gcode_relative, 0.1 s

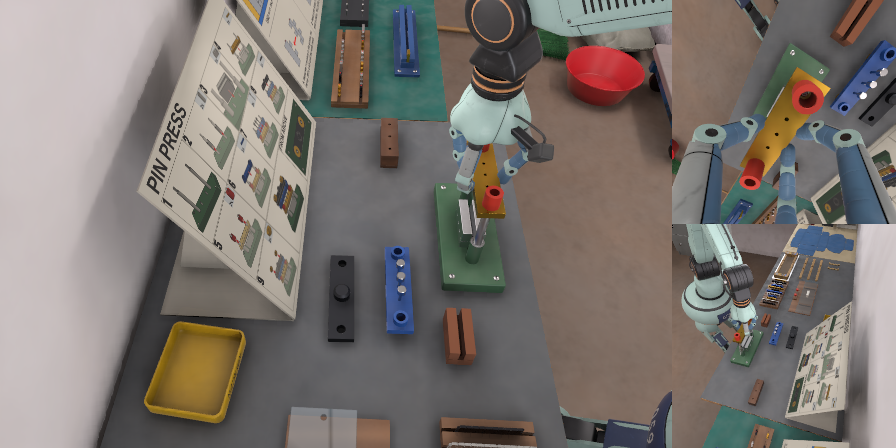R 382 -154 146, -6 -3 -100, 94 35 -6, 33, tips 0 -32 147, 15 15 144, -15 15 144. Base. Camera 356 408 689, 25 -58 -78, -92 -39 0

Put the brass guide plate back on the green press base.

G91 G1 X-0.2 Y0.2 Z-7.8 A0.0 B0.0 C0.0 S18.5
